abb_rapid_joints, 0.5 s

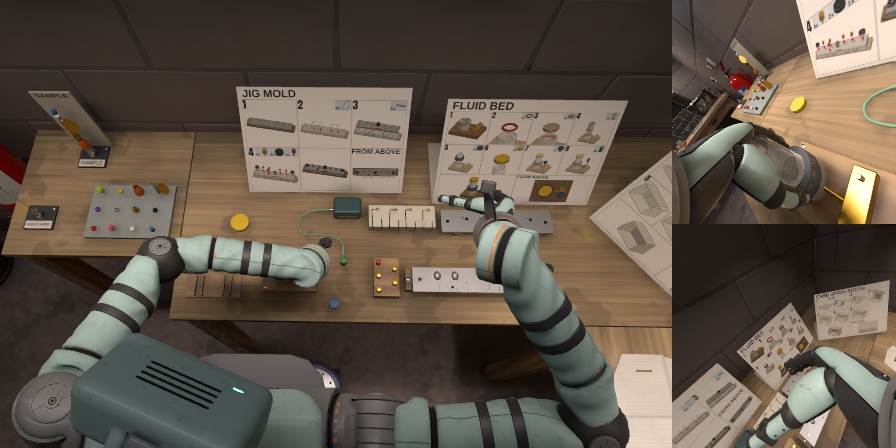R joints -7 96 49 123 -127 107 -85, 383 -395 479, 62 50 -60, 32 -86 -39, 81, tips 13 -10 103, 18 89 104, 3 90 105. L joints 76 3 -86 79 116 -145 -146, 381 -40 75, 0 0 -100, -43 -90 0, 52, tips 13 -8 105, 20 -72 105, 6 -72 105. Torso joints 354. Base. Camera 43 -186 1187, 38 1 -93, 1 -100 0
T_ROB_R: MoveAbsJ [-7.0,96.0,48.9,122.8,-127.3,106.7,-85.0], vmax, fine, tool0;
T_ROB_R: g_MoveTo 80.6;
T_ROB_R: Set_thumb [12.6,-10.3,103.3];
T_ROB_R: Set_index [17.8,89.0,104.3];
T_ROB_R: Set_middle [3.4,89.5,105.3];
T_ROB_L: MoveAbsJ [75.7,3.0,-86.2,79.2,116.0,-145.2,-146.0], vmax, fine, tool0;
T_ROB_L: g_MoveTo 51.5;
T_ROB_L: Set_thumb [13.3,-7.7,104.5];
T_ROB_L: Set_index [19.9,-71.6,105.3];
T_ROB_L: Set_middle [5.6,-72.1,105.0];
Set_torso [354.4];
Set_base [0.0,0.0,0.0];

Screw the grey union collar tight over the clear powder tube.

T_ROB_R: MoveAbsJ [-7.1,95.9,48.9,122.8,-127.4,106.8,-85.0], vmax, fine, tool0;
T_ROB_L: MoveAbsJ [71.2,5.6,-83.9,86.4,105.3,-146.5,-156.7], vmax, fine, tool0;
T_ROB_L: g_MoveTo 36.5;
T_ROB_L: Set_thumb [12.3,-29.2,101.5];
T_ROB_L: Set_index [18.8,-60.9,104.5];
T_ROB_L: Set_middle [5.5,-60.9,103.0];
Set_base [0.0,-0.1,0.0];
